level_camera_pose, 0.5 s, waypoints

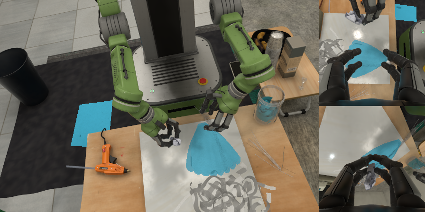R -82 813 458, 39 92 -3, 62 -24 75, 0, tips 18 -3 148, 18 9 148, -18 12 147, -18 -13 146. L 58 778 496, -53 85 -6, -12 0 99, 50, tips 18 33 147, 18 -33 147, -18 -33 147, -18 33 147. Camera 949, -12 80 59, 99 15 0
R480703364539592497562476575000t500500500i500500500m500500500r500500500 L514694374447585494488500599050t500500500i500500500m500500500r500500500

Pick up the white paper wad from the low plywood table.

R488704370546589504494498600000t500505498i500493497m500496499r500503499 Lt500501500
